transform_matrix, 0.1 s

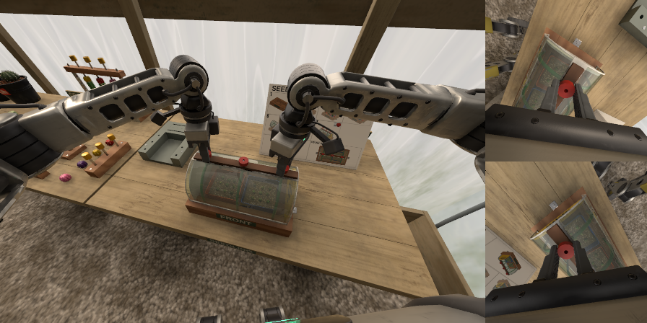R 386 -146 208, 0 0 -100, -72 69 0, 25. L 461 60 208, 0 0 -100, 100 -4 0, 25. Base. Head -6 47. Camera 119 -8 532, 68 -7 -73, -10 -99 0
right matrix: -0.691 -0.723 0.002 0.386 -0.723 0.691 -0.003 -0.146 0.001 -0.003 -1.000 0.208; gripper: 0.025
left matrix: 0.041 0.999 0.002 0.461 0.999 -0.041 0.003 0.060 0.003 0.001 -1.000 0.208; gripper: 0.025
base: 0.000 0.000 0.000
head: -0.104 0.820

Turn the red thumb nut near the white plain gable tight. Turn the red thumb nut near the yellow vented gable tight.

right matrix: -0.915 -0.404 0.000 0.386 -0.404 0.915 -0.003 -0.146 0.001 -0.003 -1.000 0.208; gripper: 0.020
left matrix: 0.042 0.999 0.002 0.461 0.999 -0.042 0.003 0.060 0.003 0.001 -1.000 0.208; gripper: 0.020
head: -0.106 0.820
